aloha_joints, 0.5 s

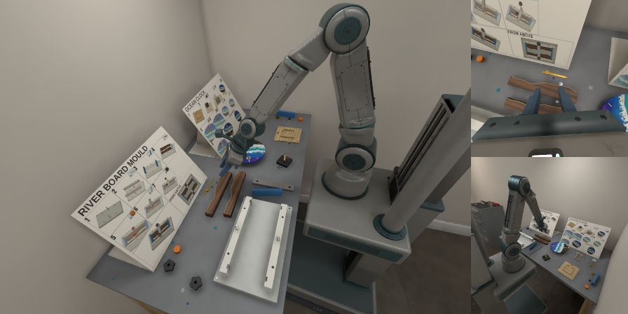R joints 6 13 22 134 32 0 139, 508 136 116, 51 22 -83, 40 -92 0, 36. Torso joints 519. Base. Camera 181 643 704, 35 -66 -66, -92 -39 -9
[0.098, 0.233, 0.382, 2.334, 0.558, 0.009, 2.425, 0.32, 0.519, 0.000, 0.000, 0.000]

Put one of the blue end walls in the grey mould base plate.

[0.556, 0.398, 0.857, 2.428, 0.431, -0.347, 2.452, 0.32, 0.519, 0.000, 0.000, 0.000]
